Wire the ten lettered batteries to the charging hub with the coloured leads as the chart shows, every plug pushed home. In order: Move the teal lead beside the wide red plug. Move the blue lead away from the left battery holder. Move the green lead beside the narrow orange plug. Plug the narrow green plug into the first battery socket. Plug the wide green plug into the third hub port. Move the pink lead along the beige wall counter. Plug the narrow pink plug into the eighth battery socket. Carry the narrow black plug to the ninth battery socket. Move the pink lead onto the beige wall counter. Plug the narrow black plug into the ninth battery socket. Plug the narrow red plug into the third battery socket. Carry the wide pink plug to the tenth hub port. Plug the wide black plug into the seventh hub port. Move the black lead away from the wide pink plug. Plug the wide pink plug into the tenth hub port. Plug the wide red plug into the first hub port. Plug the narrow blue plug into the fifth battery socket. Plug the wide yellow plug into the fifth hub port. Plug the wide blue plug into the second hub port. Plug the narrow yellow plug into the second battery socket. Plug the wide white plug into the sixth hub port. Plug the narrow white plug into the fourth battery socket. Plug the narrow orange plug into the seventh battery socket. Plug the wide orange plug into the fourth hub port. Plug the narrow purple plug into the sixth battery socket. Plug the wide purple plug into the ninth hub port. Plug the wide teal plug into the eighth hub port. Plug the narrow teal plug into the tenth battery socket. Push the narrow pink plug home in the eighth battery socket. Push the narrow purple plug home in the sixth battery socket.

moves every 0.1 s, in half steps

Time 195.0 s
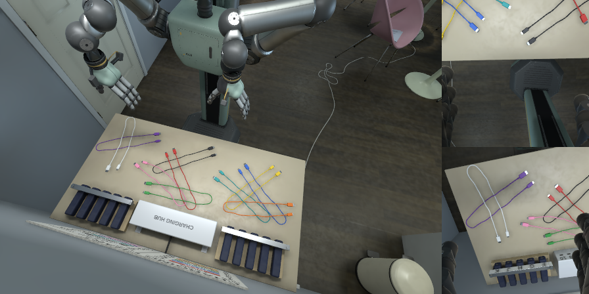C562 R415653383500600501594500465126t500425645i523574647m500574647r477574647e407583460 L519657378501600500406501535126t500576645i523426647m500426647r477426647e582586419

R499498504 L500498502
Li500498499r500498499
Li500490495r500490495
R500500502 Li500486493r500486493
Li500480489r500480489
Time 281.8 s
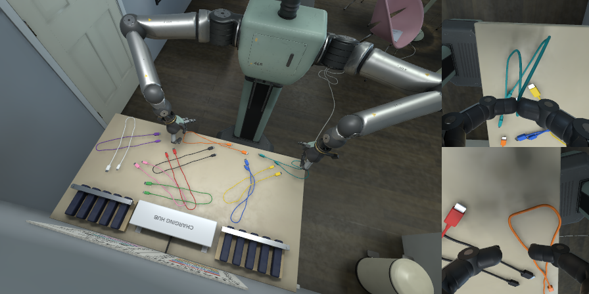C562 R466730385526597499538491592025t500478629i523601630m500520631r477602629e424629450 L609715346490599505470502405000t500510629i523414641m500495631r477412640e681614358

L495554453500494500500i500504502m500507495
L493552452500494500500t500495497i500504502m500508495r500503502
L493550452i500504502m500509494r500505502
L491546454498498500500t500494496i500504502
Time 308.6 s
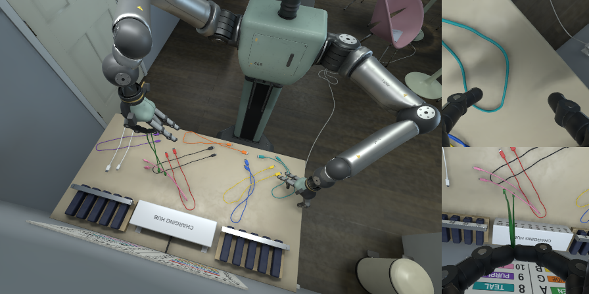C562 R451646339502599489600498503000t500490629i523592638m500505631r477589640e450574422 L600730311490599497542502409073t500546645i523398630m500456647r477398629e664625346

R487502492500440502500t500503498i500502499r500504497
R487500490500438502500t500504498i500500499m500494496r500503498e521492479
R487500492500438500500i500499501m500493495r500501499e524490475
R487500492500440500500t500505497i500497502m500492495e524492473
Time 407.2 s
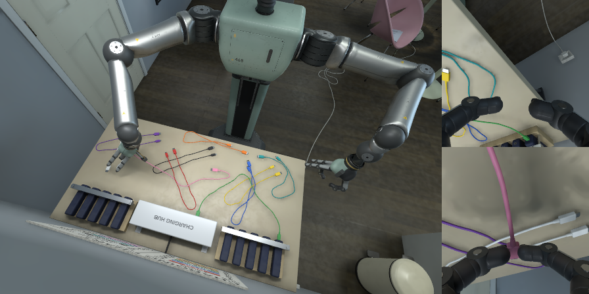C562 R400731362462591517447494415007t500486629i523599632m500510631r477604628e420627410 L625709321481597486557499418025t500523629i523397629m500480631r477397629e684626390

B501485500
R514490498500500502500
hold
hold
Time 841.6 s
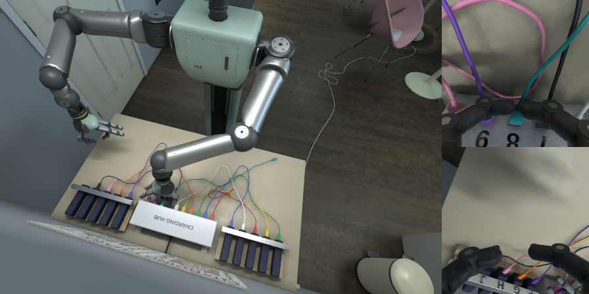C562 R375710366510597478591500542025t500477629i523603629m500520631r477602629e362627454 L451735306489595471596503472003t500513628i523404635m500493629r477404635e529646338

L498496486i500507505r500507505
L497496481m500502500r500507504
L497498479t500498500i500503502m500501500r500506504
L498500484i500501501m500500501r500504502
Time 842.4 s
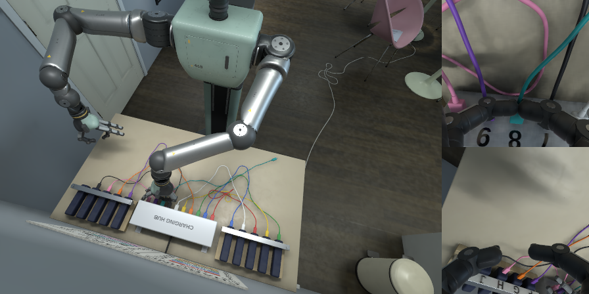C562 R376710366510597478591500542025t500477629i523603629m500520631r477602629e362627453 L451734305489595471596503472000t500511627i523410639m500495628r477413640e528646338

L503498494i500492494r500492495
L503498496t500501502i500493494r500493495
Li500495496m500499501r500494496
hold
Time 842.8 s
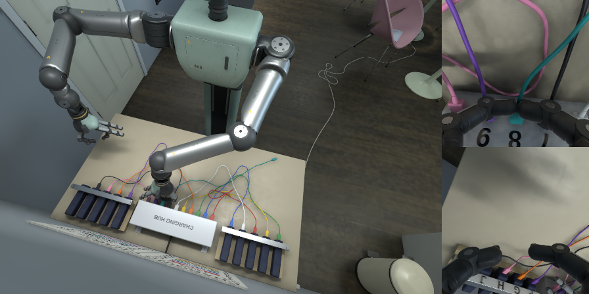C562 R375710366510597478591500542025t500477629i523603629m500520631r477602629e362627453 L451734305489595471596503472000t500511627i523403634m500494629r477404635e528646338

Lr500497498
Li500497498
L503498496t500503502i500498498m500496501r500498498
L504498499t500508502i500498498m500490501r500497498
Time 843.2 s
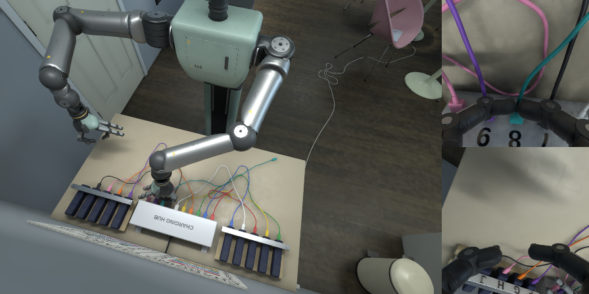C562 R375710366510597478591500542025t500477629i523603629m500520631r477602629e362627454 L451734305489595471596503472001t500511627i523401632m500492630r477401633e528646338

Lt500511503i500496496m500487501r500497497
L504496499t500511503i500496496m500489500
L502484500t500510502m500493500
L504468501t500508502i500497498m500496500
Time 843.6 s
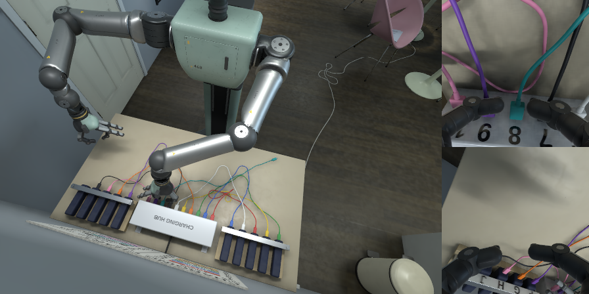C562 R375710366510597478591500542025t500477629i523603629m500520631r477602629e362627454 L451732304489595471596503472024t500522630i523401632m500481631r477398630e529645338

L503452505t500504499r500499499
R506494503 L507442509t500500499i500496496
R516478502 L517440511t500498499i500498498e516462488
R536464504 L533446511500502500500e531446483
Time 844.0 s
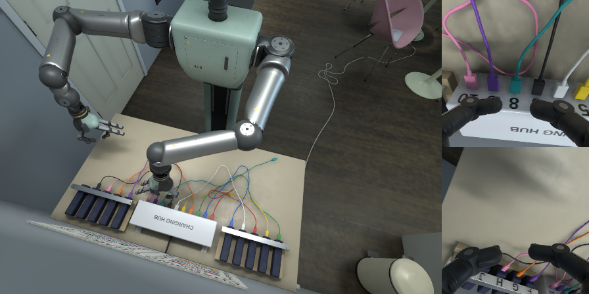C562 R377707366510597478591500542025t500477629i523603629m500520631r477602629e362626454 L453721306488595470596503472026t500523629i523398629m500479631r477397629e532639335

R574474503498492500500 L568460519500504500500e561434475
R609492505498482498500 L605474528502506500500e593436472
R623506505498476498500 L622488533502510500500e611464475
R625510505498472498500 L624492533502512498500e619486488
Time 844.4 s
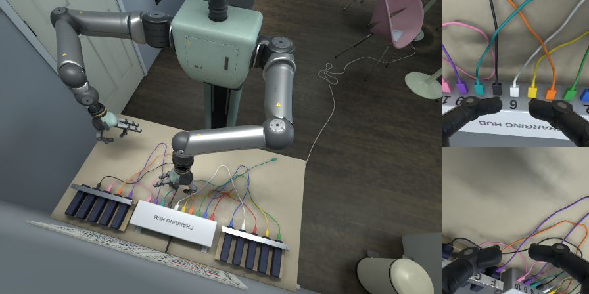C562 R400706366514597478584500554025t500477629i523603629m500520631r477602629e362626450 L475716312487595471594503466025t500522629i523398629m500479631r477397629e551627330

R623510505498468498500 L622492533502512498500e618492496
R622512507499466496500e504492434 L622494533502514498500e621492505
R622510507499462496500e505492426 L622494533502516498500
R621506505497460495500e513490417 L621492531502516498500
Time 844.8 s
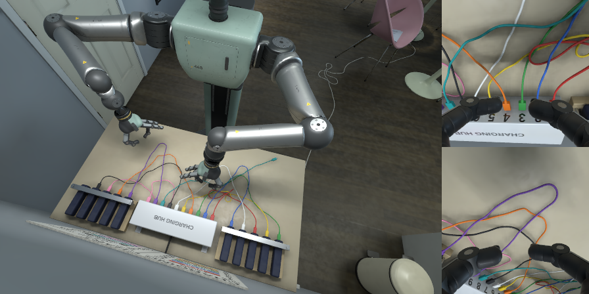C562 R427709367522596482566499575025t500477629i523603629m500520631r477602629e363623436 L502715318484595474590503456025t500522629i523398629m500479631r477397629e579625330

R623508505499458494500e518498408 L625494531503516496500
R623508505499456494500e528496399 L623494531501516496500
R623510505499454494500 L625496531501518496500
R621506505499456494500 L623494531502518498500
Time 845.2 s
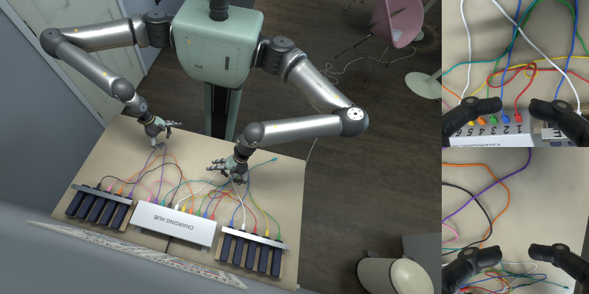C562 R454711368531595490538497593025t500477629i523603629m500520631r477602629e369623414 L528713325483596477583502445025t500522629i523398629m500479631r477397629e607624341

R623508505499456494500 L625494531502518498500
R621508505499454494500e573506392 L623492531501518496500
R619508504501456494500e579502397 L620494533501516496500
R619508504501456494500 L620494533501516496500
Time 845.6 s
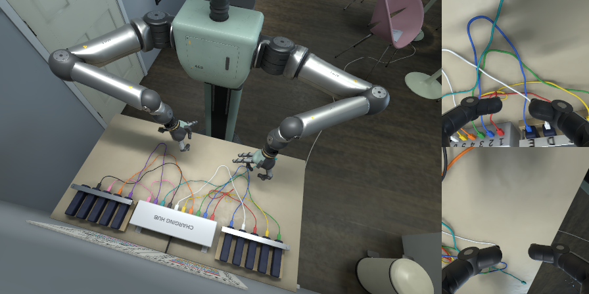C562 R481713368536593502504496600025t500477629i523603629m500520631r477602629e384624390 L555712332481596480575501434025t500522629i523398629m500479631r477397629e633626365

R619510504501458494500 L622494533501518496500
R619510504503460494500 L620494533501516496500
R619512504503460496500 L620492533501516496500
R621514505501462496500e624508434 L622492533501516496500
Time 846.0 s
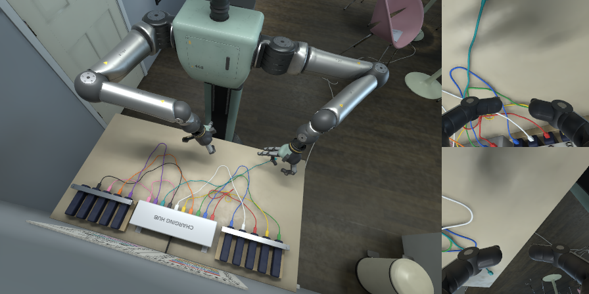C562 R508716369536592516473494596025t500477629i523603629m500520631r477602629e408627371 L582711338481597483566500425025t500522629i523398629m500479631r477397629e648630395

R619516504501466496500 L620494533500514498500
R619518504503470496500 L620494537500512498500
R614522506503474496500 L618494534501510496500e501476587
R614524506501476496500 L618492532501510496500e495460570
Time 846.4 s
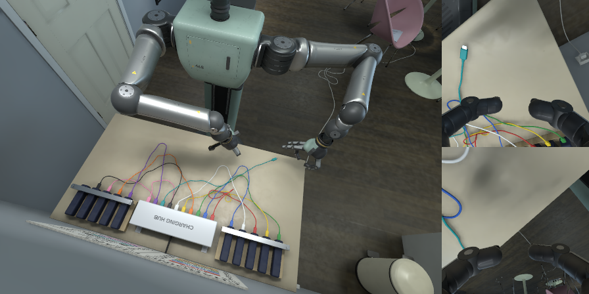C562 R534720369534591526452493587025t500477629i523603629m500520631r477602629e436631361 L608710345480597486560500420025t500522629i523398629m500479631r477397629e650629420

R603526504498486498500 L607492531e493458556
R590528504 L597492527500502498500e494462542
R564530504 L575492524
R534530503 L550494516
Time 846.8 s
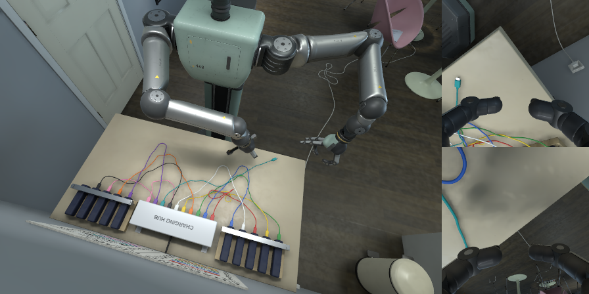C562 R552727370533590527448494585025t500477629i523603629m500520631r477602629e457635361 L628709350480597486558500419025t500522629i523398629m500479631r477397629e649621430

R512520502 L525496510
L505498505
hold
R497498504500500500500
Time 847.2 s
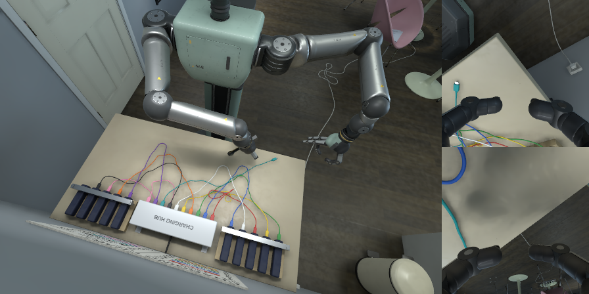C562 R553729370533590526449494586025t500477629i523603629m500520631r477602629e459637361 L629709350480597486558500419025t500522629i523398629m500479631r477397629e648620432

hold
hold
hold
L496498501
L493498503
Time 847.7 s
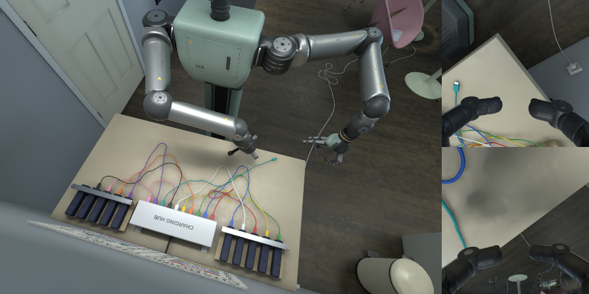C562 R553729370533590527448494585025t500477629i523603629m500520631r477602629e459637361 L629709350480597486558500419025t500522629i523398629m500479631r477397629e649620431

hold
hold
hold
B500503500
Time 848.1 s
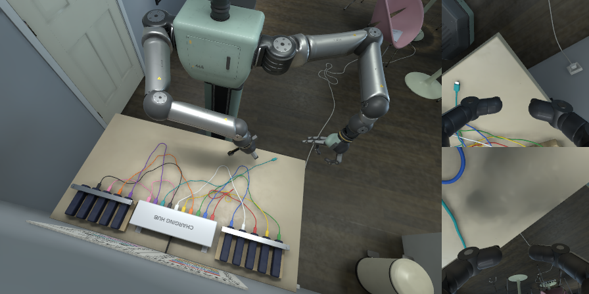C562 R553729370533590527448494585025t500477629i523603629m500520631r477602629e459637361 L629709350480597486558500419025t500522629i523398629m500479631r477397629e648620432

B500513500
B500526500
B500537500
B500544500
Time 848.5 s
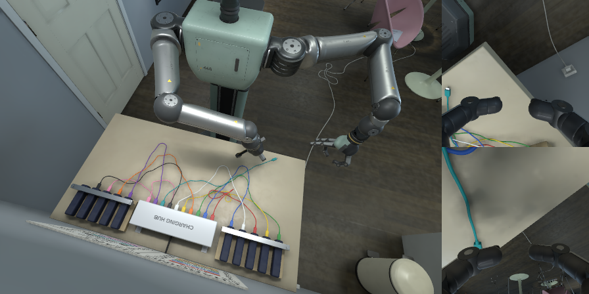C562 R564729367533590527449494586025t500477629i523603629m500520631r477602629e469637358 L641709347480597486558500419025t500522629i523398629m500479631r477397629e658620429

B500547500
B500545500
B500539500
B500529500
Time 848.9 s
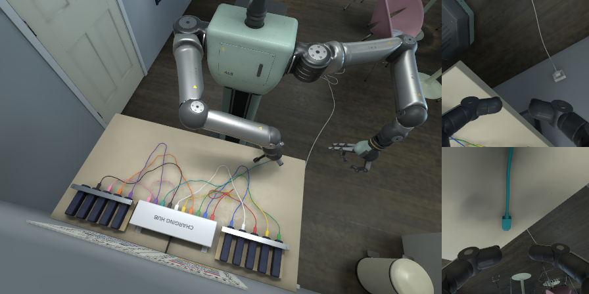C562 R583729361533591527449493585025t500477629i523603629m500520631r477602629e487637353 L660710342480597486558501419025t500522629i523398629m500479631r477397629e677620424

B500516500
hold
hold
hold
